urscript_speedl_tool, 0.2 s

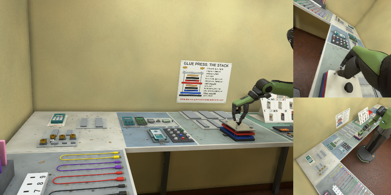R 529 359 1153, -2 100 0, -99 -2 14, 4, tips 15 33 124, 15 61 125, 6 44 64, -10 43 57. Base. Camera 478, 2 23 97, 100 -7 0

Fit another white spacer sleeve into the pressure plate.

speedl(in_tool([0.000, 0.000, 0.000, 0.00, 0.00, 0.00]), a=5)
rq_move(255)
set_thumb([0.000, 0.000, 0.000])
set_index([0.000, 0.000, 0.000])
set_middle([0.000, 0.000, 0.000])
set_ring([0.000, 0.000, 0.000])
set_base([0.000, 0.000, 0.00])
